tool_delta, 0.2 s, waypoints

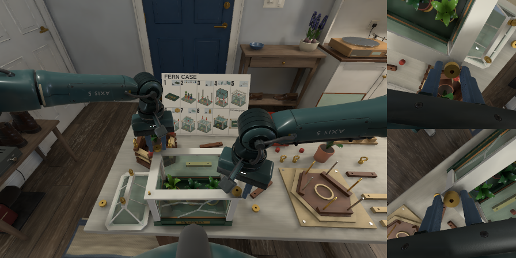R 114 426 239, 0 100 -1, -91 1 43, 30. L -116 425 389, -2 100 -2, -98 -2 -21, 30. Base. Head 0 42. Camera 635, 0 67 74, 100 0 0

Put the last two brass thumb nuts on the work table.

R500500500500500551500 L500500500500500550500 B500500500 E500500
